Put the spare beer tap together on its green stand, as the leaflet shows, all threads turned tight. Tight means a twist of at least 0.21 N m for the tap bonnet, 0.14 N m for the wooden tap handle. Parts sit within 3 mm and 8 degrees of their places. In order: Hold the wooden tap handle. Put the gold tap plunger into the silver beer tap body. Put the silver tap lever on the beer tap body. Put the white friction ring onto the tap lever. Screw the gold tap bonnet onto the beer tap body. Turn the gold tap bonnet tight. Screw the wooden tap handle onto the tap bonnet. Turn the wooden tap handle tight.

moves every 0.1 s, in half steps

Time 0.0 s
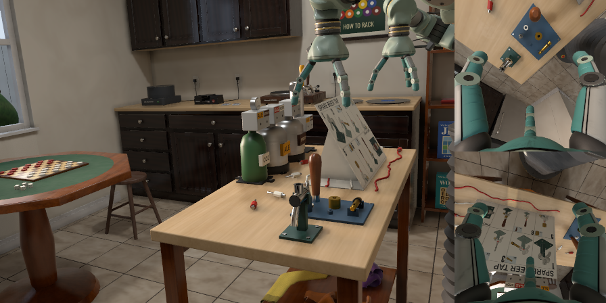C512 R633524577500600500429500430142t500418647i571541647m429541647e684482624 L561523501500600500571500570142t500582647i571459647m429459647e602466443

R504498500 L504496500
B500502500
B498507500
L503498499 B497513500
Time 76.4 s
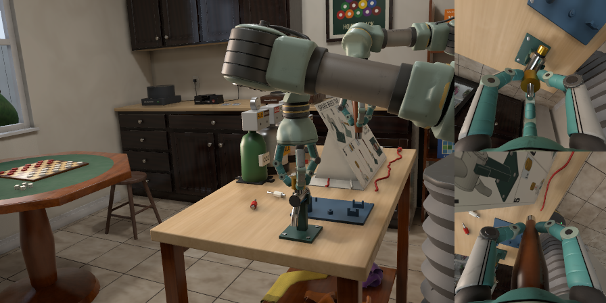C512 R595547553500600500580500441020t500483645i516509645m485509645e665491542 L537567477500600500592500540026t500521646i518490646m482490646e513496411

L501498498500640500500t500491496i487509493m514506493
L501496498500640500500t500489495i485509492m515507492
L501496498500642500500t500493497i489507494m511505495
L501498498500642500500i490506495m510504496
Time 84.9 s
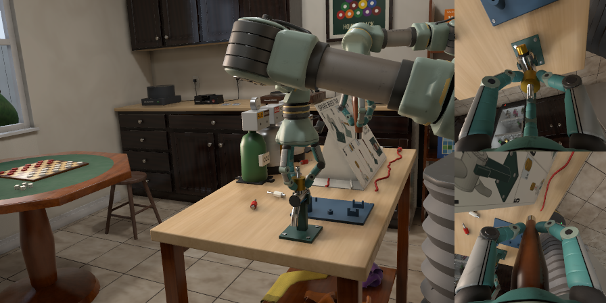C512 R595547553500600500580500441020t500483645i517509645m485509645e665491542 L537567477500600500596500471025t500520646i516488646m481492646e514494412

L500498496500492500500t499479488i479523482
hold
hold
hold
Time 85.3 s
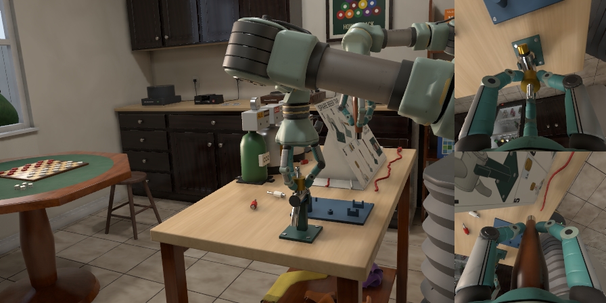C512 R595547553500600500580500441020t500483645i517509645m485509645e665491542 L537567477500600499597500476025t500520645i516489646m481491646e514494412

Lt499486494i486514491m521505490
Lt500498499i497503499m504501499
Lt500501500i501499500m499499500
Lt500502500i502499500m498499500
Lt500503500i503499500m498498500
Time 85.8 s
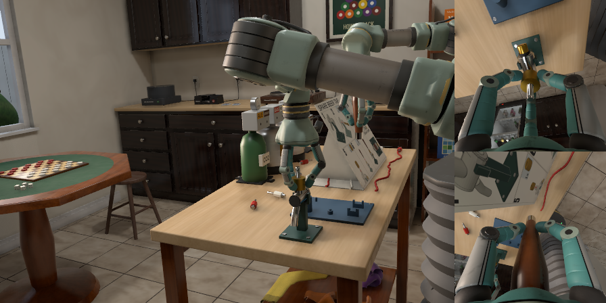C512 R595547553500600500580500441020t500483645i517509645m485509645e665491542 L537567477500600499597500476028t500522646i518487646m480491646e514494412

Rt501508497m510497496 L501498498t500506500i506498500m495496500
Rt501508497 Lt500512500i512495500m491493500
Rt501508497 Lt500510500i510496500
Rt501508496
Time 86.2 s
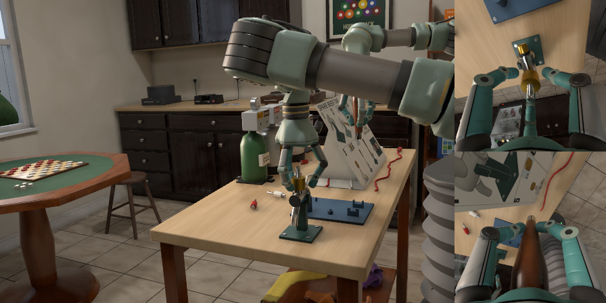C512 R595547553500600500580500441020t500483645i517509645m484509645e665491542 L537567477500600499597500475048t500533646i527484646m472485646e514494412

Rt501508496
R500490496500498500500t501508496 L502490496t500506500i506497500m494496500
R497472492500490500500t501508496 L502470496t500515501i513493501m487492501
R486460477500478500500t501508496 L502444496t500522500i519489500m481488500
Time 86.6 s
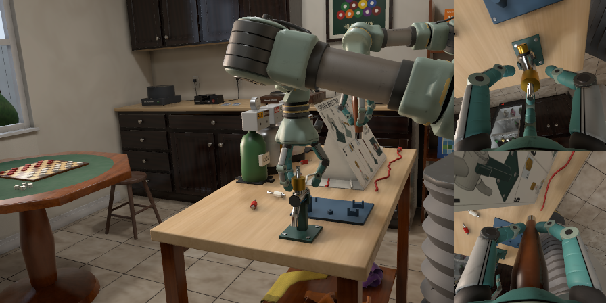C512 R595547553500600500581500441020t500483645i517509645m484509645e665490542 L537567477500600499597500475058t500537646i532482646m468482646e514493412

R466462448500466500500t501508496 L501412494t500523500i521488500m479488500
R443476419500456500500t501508496 L495400476
R423488395500450500500t501508496 L487408440
R414494385500448500500t501507497 L475432402i503498500m497498500
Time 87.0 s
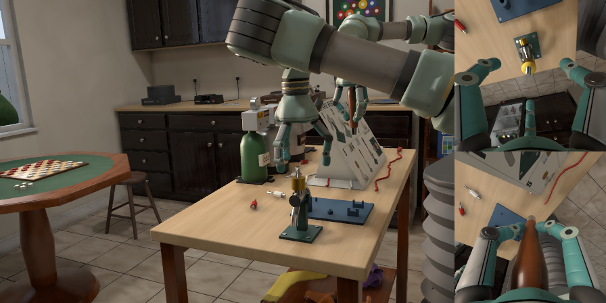C512 R589542545500600500590500457020t500483645i517509645m484509645e658486539 L537554475500600499597500475107t500562646i553470647m447470647e515485407

R411496379500448500500t501507497 L468458373
R411496377500450500500t501508497 L465472359
R411496379500450500500t501508496 L465480354
R412498380499448502500t501508496 L466482355
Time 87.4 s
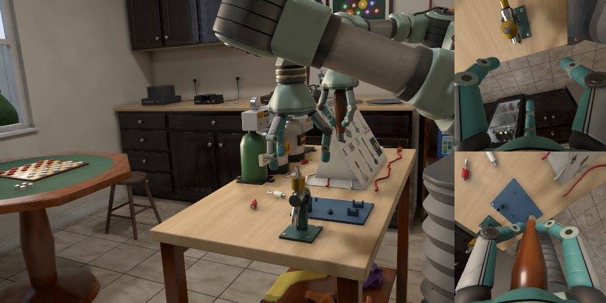C512 R573541524501600500599499488020t500483645i517509645m484509645e642485534 L531547453500600500597500475110t500563646i555468647m445468647e512483385

R413498382499448502500 L466482357
R413498382499448502500 L468484362
R413498382499448502500t501508497 L471484374
R413496382499448502500t501508497 L477486392
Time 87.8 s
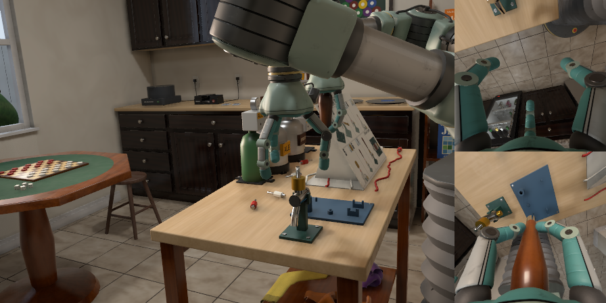C512 R558542505500600500599500517020t500483645i517509645m484509645e626484525 L525544431500600500597500475110t500563646i555468647m445468647e512486361

R413498382500450500500t501508496 L483488417
R416498386500450500500t501508496 L490490443
R422498393500450500500t501508496 L496494470
R434500406499452502500t501508496
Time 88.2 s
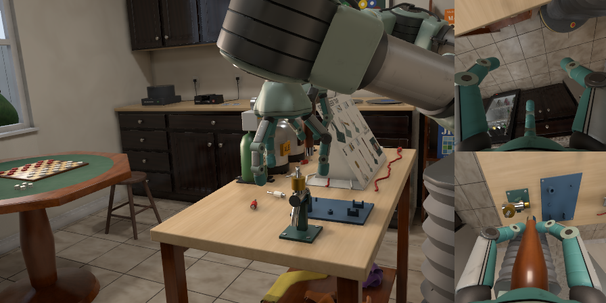C512 R544542486501600500590499544020t500483645i517509645m484509645e610483511 L522543419500600500597500475110t500563646i555468647m445468647e514489350

R451508431499458502500t501508496
R470514454499468502500t501508496
R486514477t501508496
Rt501508496
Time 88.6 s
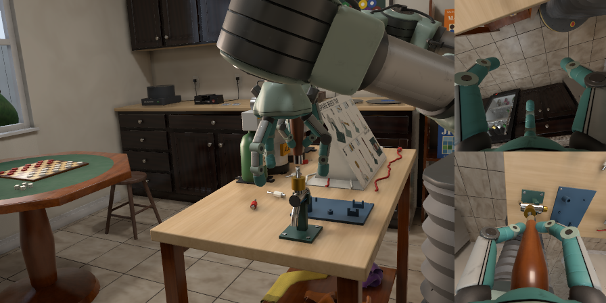C512 R537544476501600500579499561020t500483645i516509645m484509645e603485503 L522543419500600499597500475110t500563646i555468647m445468647e514489350

Rt501508496
Rt501508497
Rt501507497
Rt501508496
Rt501508496
R506496502
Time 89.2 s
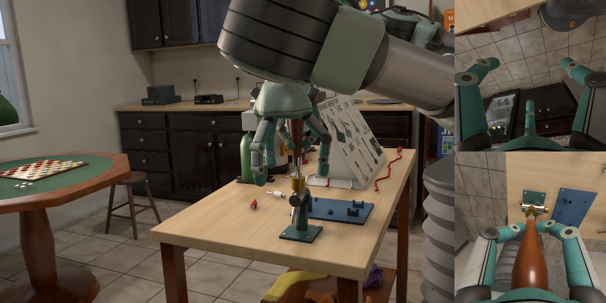C512 R537544476500600500579500562020t500483645i517509645m484509645e602485503 L522543419500600499597500475110t500563646i555468647m445468647e514489350

R507496503t501508496 L506496502
R509496504t501508496
Rt501508496i484491491
Rt501508496
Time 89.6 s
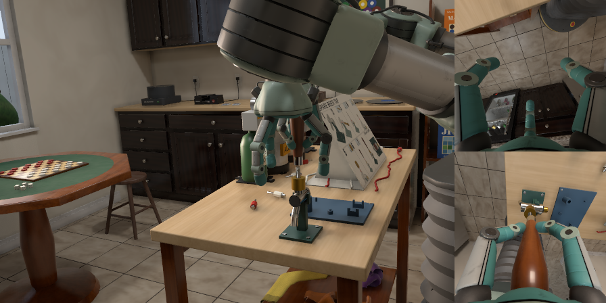C512 R537544477500600500579500562020t500483645i516509645m484509645e603485503 L522543419500600499597500475110t500563646i555468647m445468647e514489350

Rt501507496 L504498500
R503498499t501507496
Rt501508497
Rt501508496i483491490
R503498499498500499500t501508496
Rt501508497i484491491
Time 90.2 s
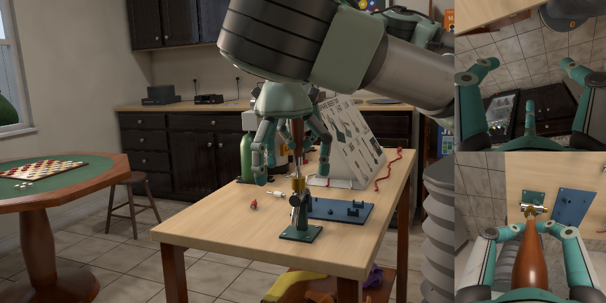C512 R537544477500600500579500562020t500483645i516509645m484509645e603485503 L523543419500600499597500475110t500563646i555468647m445468647e514489350

R503498499496500498500t501508496
R503498499496500498500t501508496
R502498501494500498500t501508496
Rt501508496
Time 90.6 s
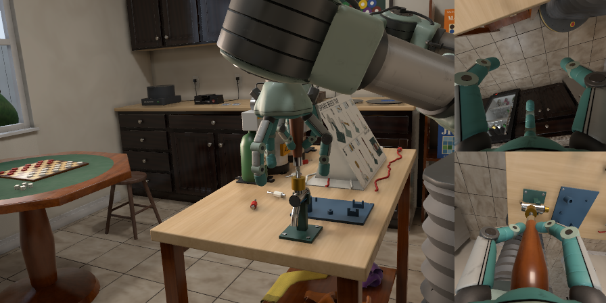C512 R537544476502600498579500562020t500483645i516509645m484509645e602486503 L523543419500600499597500475110t500563646i555468647m445468647e514489350

R503500499t501508496
R504502500t501508496
R504506500t501508496
R504510500t501507496m511497495
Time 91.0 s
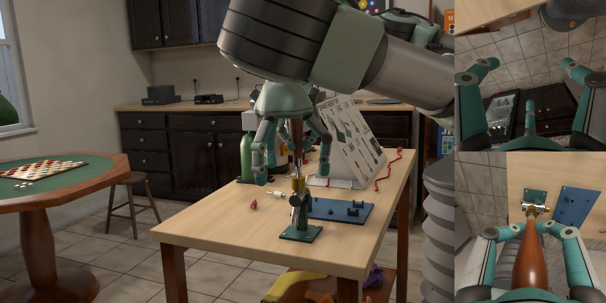C512 R537545476502600497579500562020t500483645i516509645m484509645e602487503 L523543419500600499597500475110t500563646i555468647m445468647e514489350

R504512500t501507496
R504514500t501508496
R504512500t501508497
R504512500
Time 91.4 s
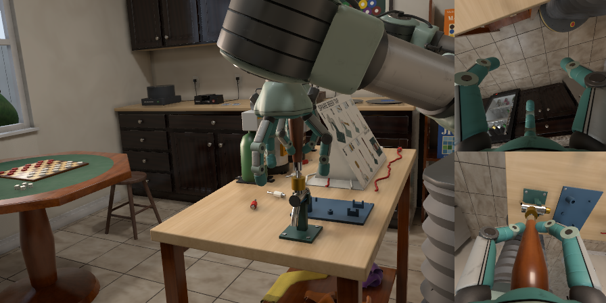C512 R537548476502600497579500562020t500482645i516509645m485509645e602488504 L523543419500600499597500475110t500563646i555468647m445468647e514489350

hold
hold
R504498500
hold
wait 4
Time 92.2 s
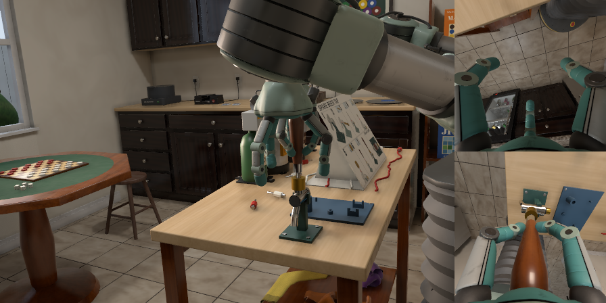C512 R537548476502600497579500562020t500482645i516509645m485509645e602488504 L523543419500600499597500475110t500563646i555468647m445468647e514489350

R503498499500524500500
R503498499503550499500
R504498500503588497500
R504498500505618498500
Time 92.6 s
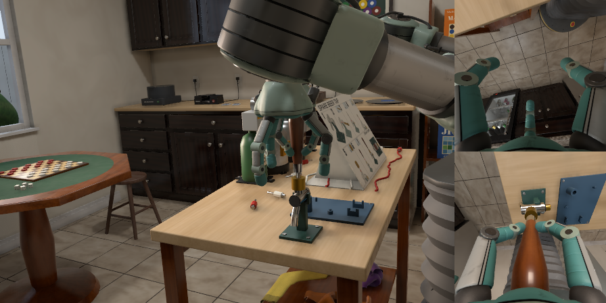C512 R537548476502600497593499536020t500482645i517508645m485509645e602488504 L523543419500600499597500475110t500563646i555468647m445468647e514489350

R504498502505638498500
R504498502504646500500
R504498500503648499500
R504498500503648499500
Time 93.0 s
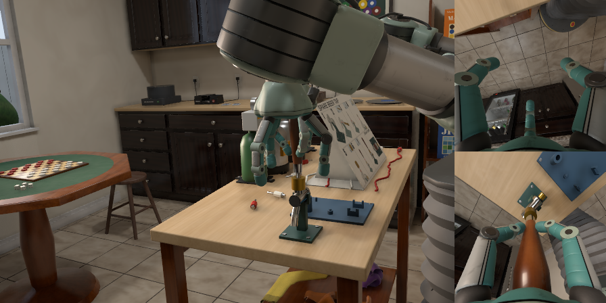C512 R537548476501600498591499459020t500482645i517508645m485509645e602489505 L523543419500600499597500475110t500563646i555468647m445468647e514489350

R504498500503650499500
R504498500503650499500t501508496
R504498500503650499500t501508496i484492491e493520501
R504498500503648499500t501508496
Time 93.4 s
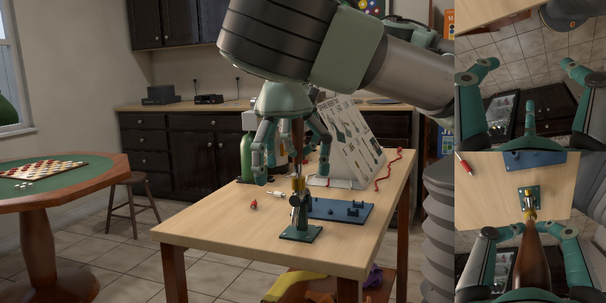C512 R537548477500600499531499405020t500482645i517508645m485509645e602490505 L523543419500600499597500475110t500563646i555468647m445468647e514489350

R504498500502648501500t501508496
R504498500500650500500t501508497m510496496
R505498498500650500500t501508497
R505498498500650500500t501508497i484493492
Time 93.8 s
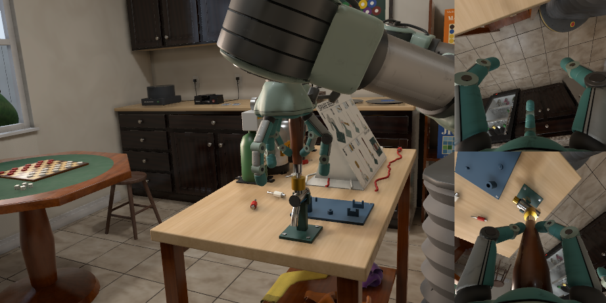C512 R537548477500600500451500413020t500482645i517508645m485509645e601493506 L523543419500600499597500475110t500563646i555468647m445468647e514489350

R504498500500648500500t501508496i483492490
R503498499500644500500t501506497i487494493m508497497
R503498499500622500500t500502499i495498498m503499499
R503498499500590500500t500499500i501500500m499500500
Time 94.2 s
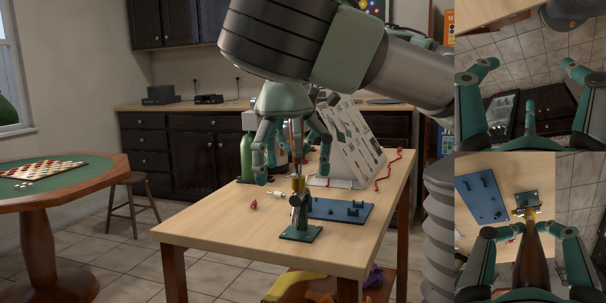C512 R537548477500600500405500470021t500482645i517509645m484509645e601495507 L523543419500600499597500475110t500563646i555468647m445468647e514489350

R503498499500534500500t500498500i502501500m498501500
R503498499500480500500t500497500i503502500m497502500
R504498500500426500500t500496500i503503500m497502500
R504498500500390500500t500490501i506505501m493505501
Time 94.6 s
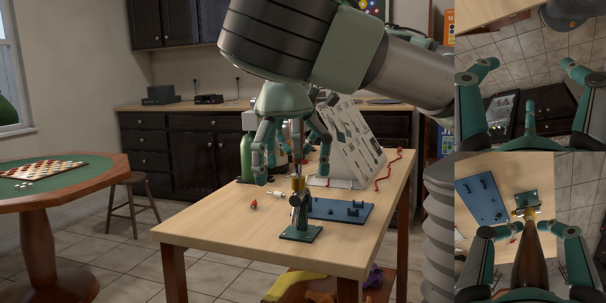C512 R537548477500600500406500467027t500478645i520510645m482510645e601495506 L523543419500600499597500475110t500563646i555468647m445468647e514489350

R504496500500370500500t500492501i506504501m493505501
R504496500500362500500t500494501i505503501m494504501
R504494500500360500500i503502501
R504494500500360500500
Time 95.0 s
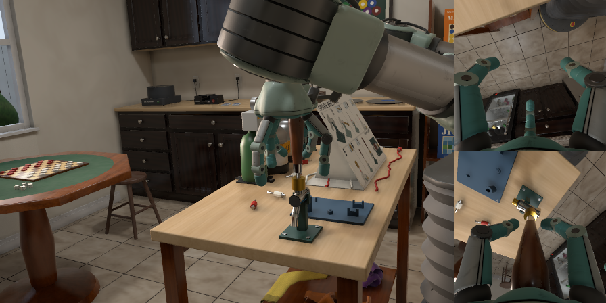C512 R537548477500600500452500412042t500470646i525514646m475515646e601492506 L523543419500600499597500475110t500563646i555468647m445468647e514489350

R504494500500360500500t500499500
R502494501500360500500m499500500
R502492501500360500500
R503492499500360500500
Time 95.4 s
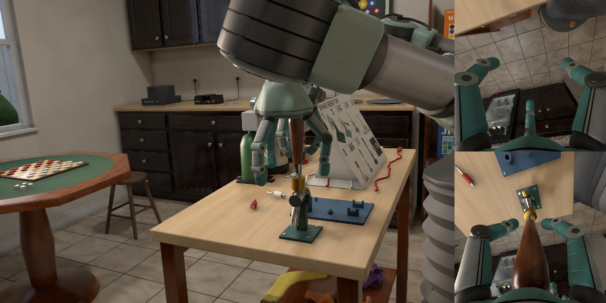C512 R537548477500600500527500404044t500470647i526515647m474515646e602490505 L523543419500600499597500475110t500563646i555468647m445468647e514489350

R504494500500360500500e498498495
R505494498500360500500
R504494500500360500500
R504494500500360500500
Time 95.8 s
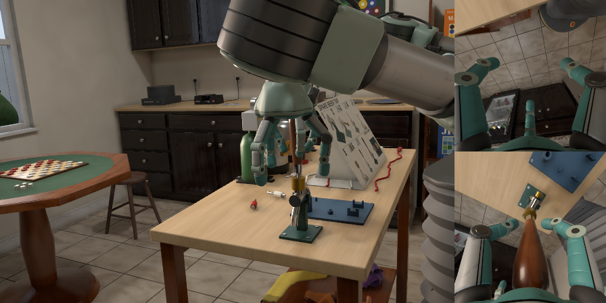C512 R537547477500600500591500459044t500470647i526515647m474515646e602488504 L523543419500600499597500475110t500563646i555468647m445468647e514489350

R504494500500360500500
R504494500500360500500
R504494500500358500500
R503492499500358500500
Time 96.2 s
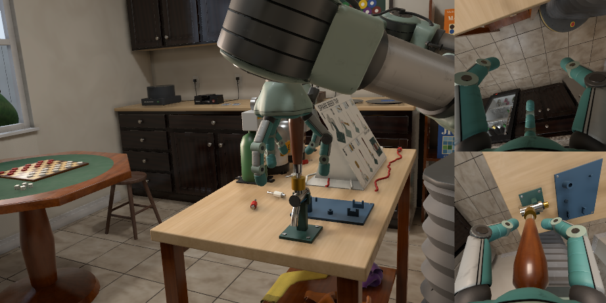C512 R537546477500600501594499535044t500470647i526515647m474515646e602486503 L523543419500600499597500475110t500563646i555468647m445468647e514489350

R504494500500360500500
R502494501500360500500
R504494502498360499500
R504494502498360499500
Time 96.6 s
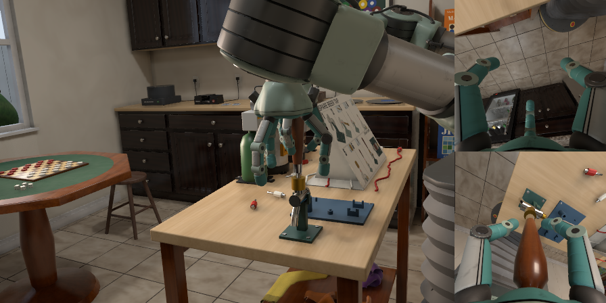C512 R537546477500600501551499586044t500470647i526515647m474515646e603485503 L523543419500600499597500475110t500563646i555468647m445468647e514489350

R504494500500360500500
R504494500499360502500
R504492500499360502500
R504492500500360500500
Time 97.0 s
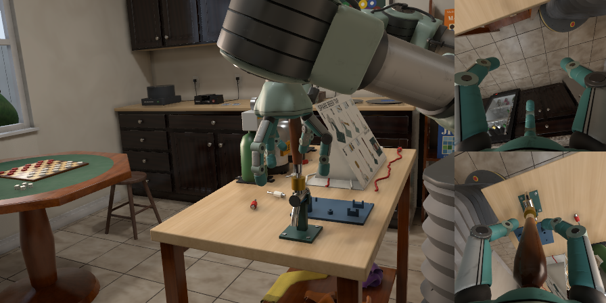C512 R537545477500600500466500594044t500470647i526515647m474515646e603484503 L523543419500600499597500475110t500563646i555468647m445468647e514489350

R504494500500360500500
R503494499500362500500t500504500i496498500m503498500
R503496499500382500500t500512500i490494500m510495500
R503496499500410500500m510495500
